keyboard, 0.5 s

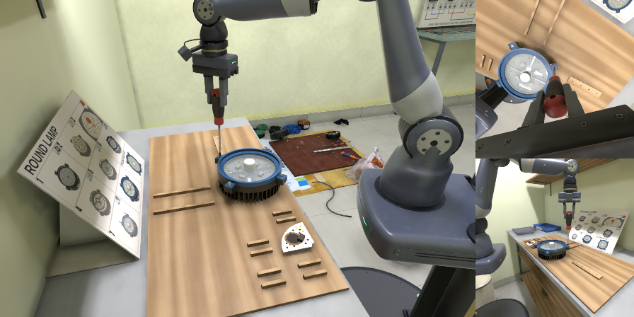R -63 300 786, 0 100 0, -85 0 53, 31. Camera 545, -1 52 85, 100 2 0

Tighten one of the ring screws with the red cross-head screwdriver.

> d2 r2 s2 e53 x10
